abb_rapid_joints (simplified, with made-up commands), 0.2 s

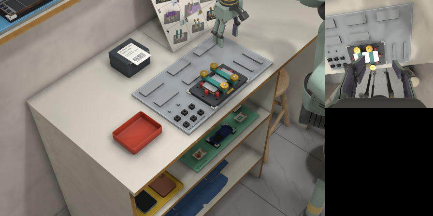R joints 68 114 -68 103 120 -104 51, 649 -76 1040, 0 0 -100, -14 -99 0, 70. Torso joints 603. Base. Camera -127 984 2080, 50 -46 -73, -72 -69 -5
MoveAbsJ [68.3,114.5,-68.2,102.5,119.6,-104.1,50.8], v10, fine, tool0;
g_MoveTo 70.1;
Set_torso [603.1];
Set_base [0.0,0.0,0.0];

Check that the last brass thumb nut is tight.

Stop;
